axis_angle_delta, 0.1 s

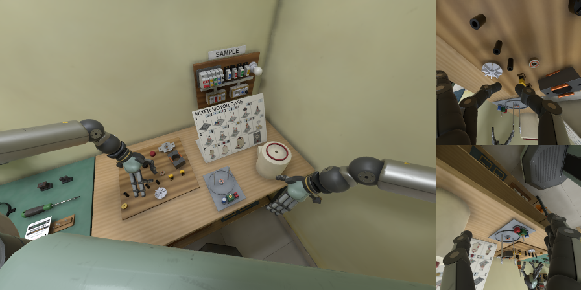R 400 -206 947, 11 46 -88, -97 25 1, 126, tips 0 -75 145, 23 74 147, 0 74 147, -23 74 146. L 430 356 920, -5 -44 -90, 100 -6 -3, 23, tips 0 21 145, 23 -101 130, 0 -20 147, -23 -102 130. Base. Head 7 51. Camera 130 9 1570, 62 7 -78, 11 -99 0

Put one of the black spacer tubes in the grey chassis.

right position: 0.0 0.0 0.0; thumb: 0.0 0.0 0.0; index: 0.0 0.0 0.0; middle: 0.0 0.1 0.0; ring: 0.0 -0.1 0.0
left position: 0.0 -0.1 -2.0; rotation: 0.88 -0.07 -0.46 0.7; gripper: 2.3; thumb: 0.0 0.0 -0.1; index: 0.0 -0.2 -0.2; middle: 0.0 -0.1 -0.1; ring: 0.0 -0.2 -0.2
base: 0.0 0.0 0.0
